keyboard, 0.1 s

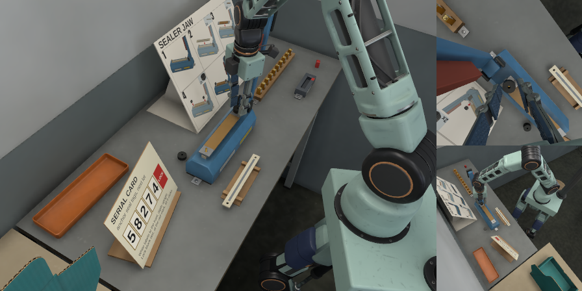R 115 724 856, 1 100 0, 56 0 -83, 34. Base. Camera 841, 6 72 69, 100 -8 0

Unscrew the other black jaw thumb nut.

> e12
